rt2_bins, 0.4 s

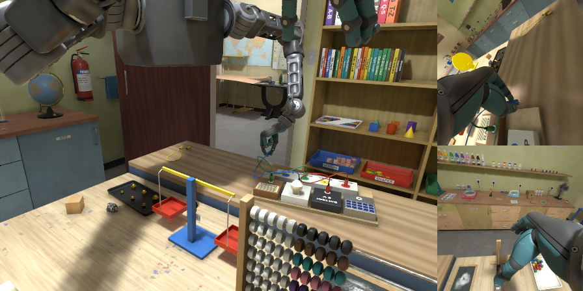R 616 -205 565, 10 44 -89, 98 -19 1, 96, tips 15 -12 123, 21 106 124, 4 106 125, -13 107 122. L 119 384 118, 11 -11 -99, 67 74 -1, 1, tips 16 -36 124, 16 -59 126, 7 -45 63, -10 -43 56. Base. Camera 801 -549 539, -69 64 -33, 68 74 2

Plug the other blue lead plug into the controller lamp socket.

0 128 128 128 128 128 128 0 128 128 128 128 128 128 128 128 128 128 128 128 156 129 127 71 68 136 255 128 129 129 128 128 128 128 128 128 128 128 128 128 128 128
